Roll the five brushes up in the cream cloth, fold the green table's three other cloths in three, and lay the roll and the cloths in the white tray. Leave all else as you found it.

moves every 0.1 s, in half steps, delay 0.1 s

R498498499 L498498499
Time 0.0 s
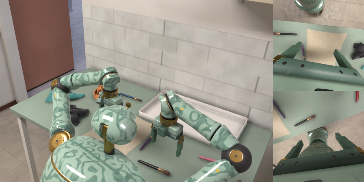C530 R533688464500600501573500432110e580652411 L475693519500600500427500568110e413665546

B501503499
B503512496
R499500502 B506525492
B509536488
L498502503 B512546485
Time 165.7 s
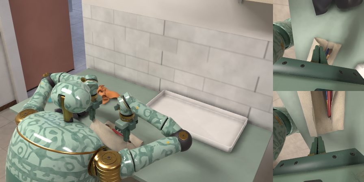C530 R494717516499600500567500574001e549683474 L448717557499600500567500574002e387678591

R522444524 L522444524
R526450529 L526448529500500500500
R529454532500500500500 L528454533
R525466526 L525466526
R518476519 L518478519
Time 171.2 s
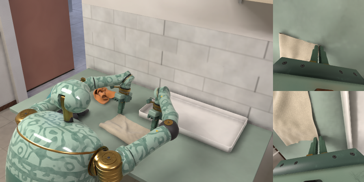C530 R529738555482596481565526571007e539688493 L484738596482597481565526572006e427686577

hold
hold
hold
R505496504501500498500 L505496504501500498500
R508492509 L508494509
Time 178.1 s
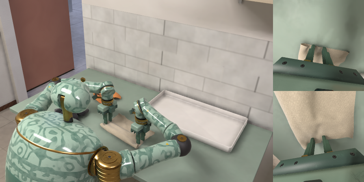C530 R511741536499600500567501574024e550695475 L467741577500600500567500574025e396690592

hold
R500504500501500498495 L500504500502500501494
hold
hold
hold
R500504500500500500495 L500502500500500500495
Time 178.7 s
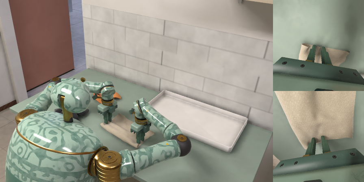C530 R511741536500600500567500574020e550694475 L467741577500600500567500574019e396689592

hold
L500504500
hold
R501504498500500500495 L499504502501500498495
hold
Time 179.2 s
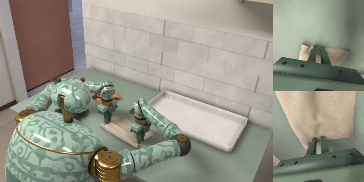C530 R511741536500600500567500574011e550694475 L467741576500600500567500574010e396689592

R500504500
hold
R500504500500500500496 L500504500500500500497
L500504500500500500505
R501504498
hold
L500504500502500501495
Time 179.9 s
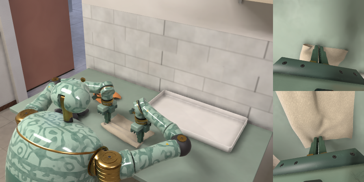C530 R511741536500600500567500574005e550695475 L467741577501600500567500574005e395690592

hold
hold
R501506498498500499500
hold
R501504498
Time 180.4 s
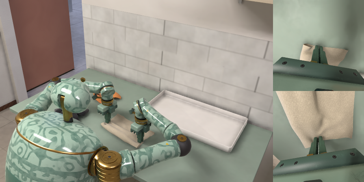C530 R511741536500600500567500574005e550694475 L467741576500600500567500574002e396689592

hold
hold
L499504502
hold
hold
hold
hold
hold
hold
R501506498
hold
R501504498
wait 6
R501506498
hold
R501504498
hold
R500506500500500500495
hold
R501504498
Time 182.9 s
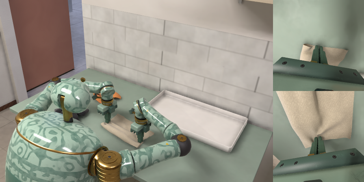C530 R511741536500600500567500574002e550694475 L467740576500600500567500574002e395689592

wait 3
R501506498
hold
hold
R501504498498500499510 L502504501499498502510
R503502500 L502502501499498502509
R502498501 L500500500
R500494500497500500506 L500494500502500501506
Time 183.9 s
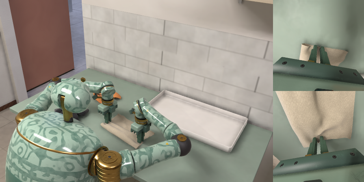C530 R512741537500600500567500574012e550694475 L467741577500600499567501574011e396690592

R498486499 L500486500
R498476499500500500507 L500476500500500500507
R498470499 L500472500
R498472499500500500513 L498472499500500500513
R498480499 L498478496
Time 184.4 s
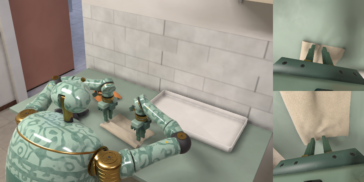C530 R512735537500600499567501574037e550691475 L467736577499600500567501575037e396687591

R496488495500500500519 L498486493500500500519
R490494487 L492494487
R483496482500500500520 L484498481500500500520
R482496481 L484498478
R483498482500500500503 L487498480500500500503
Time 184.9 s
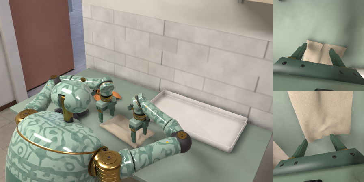C530 R509733534500600499567501574077e550690475 L465733574499600500567500574077e395685591

R490506490 L491504488
R495512496 L496512495
R498522499 L498522499
R500530497 L498528499
R500520497 L498520499
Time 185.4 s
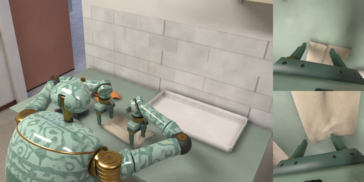C530 R507737532500600499567501574080e550692474 L464737572499600500567501575080e394687592

R498506499
L498500499
hold
R500500500 L498502499
R498506499 L497508498
R498510496503502500500 L497512498501500498500
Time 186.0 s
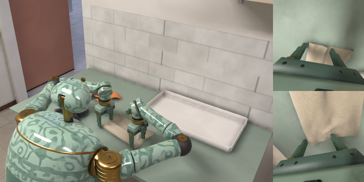C530 R507739532500600499567501574080e550694474 L464739572499600500567501574080e394689592

R500508497 L497508498
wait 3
L500500500
hold
R498500499
R498502499 L501502498
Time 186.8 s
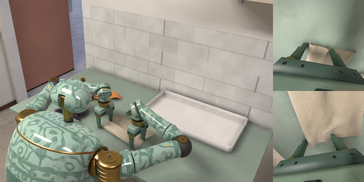C530 R507740532500600500568500574080e551695474 L463740572500600500567500575080e393690592

hold
L498502499
R500500500
R500502500 L498502499
R500502500500500500496 L500502500500500500496
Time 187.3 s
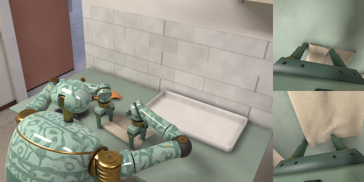C530 R507741532500600500567500574080e551695474 L463741571500600500567500574080e393690592

R500500500 L502502501
R502500501500500500496 L502502501499500502496
R503500502500500500496 L502500504
R502500504500500500496 L502502504500500500496
R502500504500500500496 L503502502
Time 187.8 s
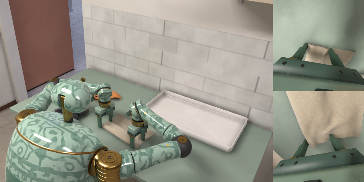C530 R508741532500600500568500574072e551695474 L464741572500600500567500574072e394690592

R503500502500500500496 L502500501500500500496
R503502502500500500496 L503500502
R503502502500500500496 L503500502499500502496
R503500502500498500496 L503502502
R503500502500500500496 L502502504500502500496
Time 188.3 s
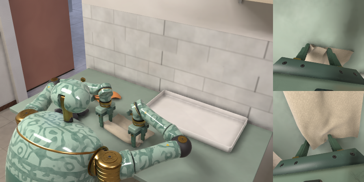C530 R509741533500600501568499574062e551695474 L465741573500600500567500575059e394690592

R502502504500500500496 L502500504
R500500503499500502496 L502500501500500500496
R500500500499500502496
R500502500500500500496 L500500500500500500496
R500502500500500500496
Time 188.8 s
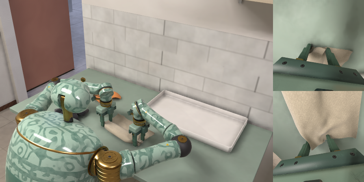C530 R509741534500600500567500574051e550695474 L465741574500600500567500574051e395690592

R498502499500500500496 L498500499500500500496
R500502497500500500496
R500500497500500500496 L498500499500500500496
R498500499499500502496
hold
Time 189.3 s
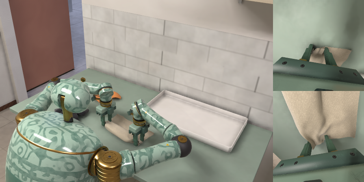C530 R509741534500600501567499574042e550695474 L465741574500600501567499574040e394690592

hold
hold
hold
R500502500500500500495 L500502500500500500495
hold
R500500497500500500497 L498500499499500502497
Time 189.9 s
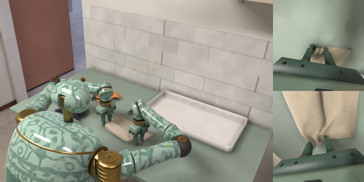C530 R509741534500600500567500574035e550695474 L465741574501600501567499574035e394690592

hold
R500502500500500500495 L498502499500500500495
hold
R498500499 L498500499500500500497
hold
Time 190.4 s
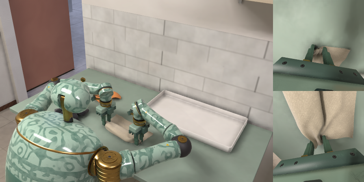C530 R509741534500600501567500574027e550695474 L465741574500600501567499574025e394690592

hold
R500502500
L498502499
hold
R498500499498500499495 L498500499500500500495
hold
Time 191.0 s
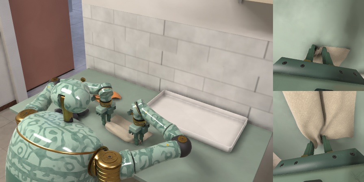C530 R509741534500600500567500574027e550695474 L465741574500600501567499574024e394690592

R500502500500500500500 L498502499
hold
hold
R500500500500500500497
L500500497
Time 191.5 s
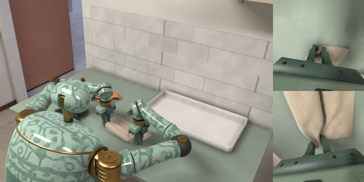C530 R509741534500600500567499574020e550695474 L465741574501600501567499574020e394690592

hold
R500502497500500500495 L500500500499500502495
L498502499
R498500499500500500497 L498502499500500500497
L498500499
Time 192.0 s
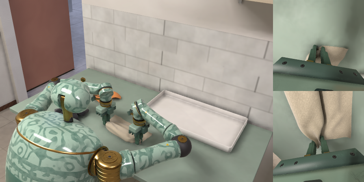C530 R509741534500600501567499574013e550695474 L465741573500600500567500574013e394690592

R500502500500500500496 L498500499500500500496
hold
L498502499500500500497
R500500497
R500500497499500502497 L500500500500500500497
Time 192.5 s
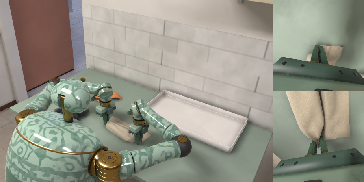C530 R509741534500600501567499574011e550695474 L465741573500600500567500574005e394690592

R500502500499500502497
R500502500498500499497 L498502499
hold
R500500500500500500497 L497500500
L497500500500500500505
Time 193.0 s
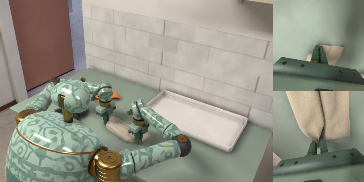C530 R509741534500600500567500574011e550695474 L465741573501600500567499574003e394690592

hold
hold
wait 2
R501494498 L500496500
R503490500 L502490501500500503500
R502486501 L500486503
